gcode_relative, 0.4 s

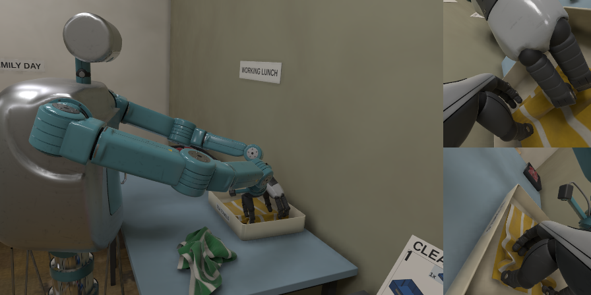R 566 60 40, 14 0 -99, 1 100 1, 42, tips 15 18 124, 21 76 125, 4 75 125. L 669 96 41, 23 11 -97, -41 91 0, 43, tips 15 -18 124, 21 -75 125, 4 -75 125. Base. Camera 276 -994 551, 16 96 -24, 99 -15 5

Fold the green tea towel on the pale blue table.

T1 G91 G1 X-3.5 Y-3.7 Z38.8 A-0.3 B-0.1 C-1.1 S42.6
T2 G91 G1 X-6.4 Y6.9 Z34.9 A-0.4 B0.9 C1.3 S42.2
